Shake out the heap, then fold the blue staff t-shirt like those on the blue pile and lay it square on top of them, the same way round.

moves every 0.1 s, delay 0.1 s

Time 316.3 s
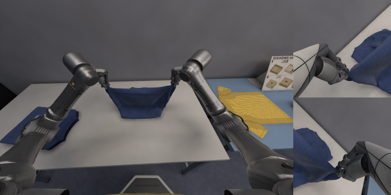C548 R542605376500600500473500596000t517544635i526555636m505553636r489551631e595612303 L436605372500600500485500401000t517457635i526444636m504447635r488449631e384608296 E500546

Rt505540478 Lt505460478
Rt505540478 Lt505460478
Rt505540478 Lt505460478
Rt505540478 Lt505460478
Rt505540478 Lt505460478
Rt505540478 Lt505460478
Rt505540478 Lt505460478
Rt505540478 Lt505460478
Rt505540478 Lt505460478
Rt505540478 Lt505460478
Rt505540478 Lt505460478 B499500500
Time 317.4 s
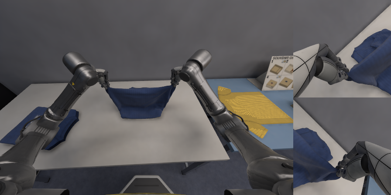C548 R542605376500600500473500596000t517544635i526555636m505553636r489551631e594612303 L436605372500600500485500401000t517457635i526444636m504447635r488449631e384608296 E500546

Rt505540478 Lt505460478 B493500500
Rt505540478 Lt505460478 B481499500
Rt505540478 Lt505460478 B466498500
Rt505540478 Lt505460478 B454497499
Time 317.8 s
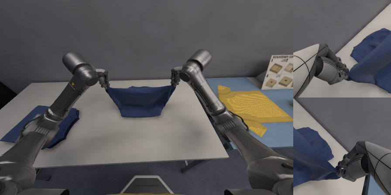C548 R542605375500600500473500596000t517544635i526555636m505553636r489551631e595612302 L436606370500600499485499401000t517457635i526444636m504447635r488449631e384608295 E500546

Rt505540478 Lt505460478 B444496499
Rt505540478 L501498497t505460478 B439496499
Rt505540478 Lt505460478 B437496500
Rt505540478 Lt505460478 B440496500
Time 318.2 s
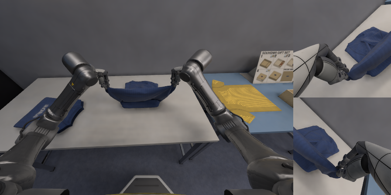C548 R542605375500600501473499596000t517544635i526555636m505553636r489551631e595612303 L436605371500600500485500401000t517457635i526444636m504447635r488449631e383608296 E500546

Rt505540478 Lt505460478 B445496499
Rt505540478 Lt505460478 B454497499
Rt505540478 Lt505460478 B465498500
Rt505540478 Lt505460478 B479499500
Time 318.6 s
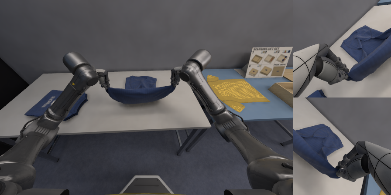C547 R542605376500600501473499596000t517544635i526555636m505553636r489551631e594612306 L436605372500600500485500401000t517457635i526444636m504447635r488449631e384608299 E500546

Rt505540478 Lt505460478
Rt505540478 Lt505460478
Rt505540478 Lt505460478
Rt505540478 Lt505460478
